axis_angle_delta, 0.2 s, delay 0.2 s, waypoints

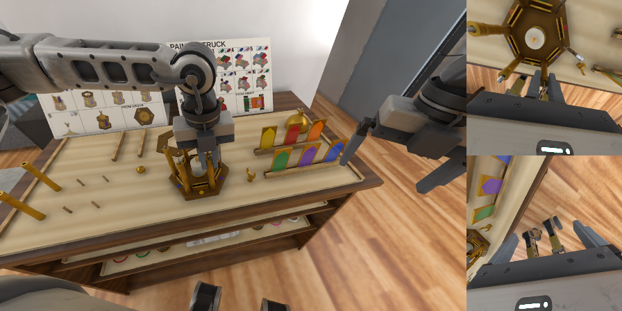R 359 -203 194, 0 0 -100, -31 -95 0, 110. L 369 128 128, -1 0 -100, 42 -91 0, 16. Base. Head 12 46. Camera 119 17 429, 68 14 -72, 21 -98 0

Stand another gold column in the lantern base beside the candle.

right position: -0.1 -0.1 0.0
left position: 0.0 0.0 -0.1; rotation: -0.01 -0.96 -0.28 0.7; gripper: 3.0
base: 0.0 0.0 0.0
head: 0.1 0.0
